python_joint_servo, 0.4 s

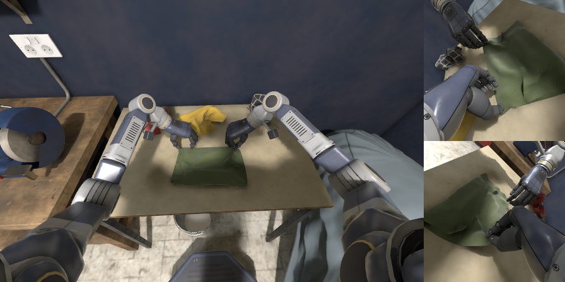R joints 35 61 -68 68 90 -81 -66, 528 -119 855, 0 2 -100, -1 100 2, 0, tips 15 43 123, 25 44 124, 4 49 126, -13 47 122, -27 49 109. L joints 17 51 -36 59 64 -91 -70, 557 86 841, 0 -1 -100, 0 100 -1, 39, tips 14 -20 124, 21 -74 125, 4 -74 125, -13 -74 121, -28 -76 109. Torso joints 545. Base. Head -3 50. Camera 111 -5 1402, 64 -3 -77, -5 -100 0
right.servo_j([0.620, 1.063, -1.188, 1.191, 1.563, -1.417, -1.159])
right.gripper.move(0.000)
right.move_thumb(0.015, 0.043, 0.123)
right.move_index(0.025, 0.044, 0.124)
right.move_middle(0.004, 0.049, 0.126)
right.move_ring(-0.013, 0.047, 0.122)
right.move_little(-0.027, 0.049, 0.109)
left.servo_j([0.288, 0.895, -0.632, 1.034, 1.122, -1.589, -1.230])
left.gripper.move(0.039)
left.move_thumb(0.014, -0.020, 0.124)
left.move_index(0.021, -0.074, 0.125)
left.move_middle(0.004, -0.074, 0.125)
left.move_ring(-0.013, -0.074, 0.121)
left.move_little(-0.028, -0.076, 0.109)
torso.move(0.545)
base.move(0.000, 0.000, 0.000)
head.move(-0.054, 0.872)

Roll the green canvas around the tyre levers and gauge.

right.move_thumb(0.018, 0.060, 0.116)
right.move_index(0.020, 0.036, 0.120)
right.move_middle(0.004, 0.042, 0.122)
right.move_ring(-0.013, 0.048, 0.122)
left.servo_j([0.268, 0.898, -0.635, 0.981, 1.113, -1.558, -1.258])
left.move_thumb(0.015, -0.020, 0.124)
left.move_index(0.021, -0.074, 0.126)
left.move_little(-0.027, -0.075, 0.109)
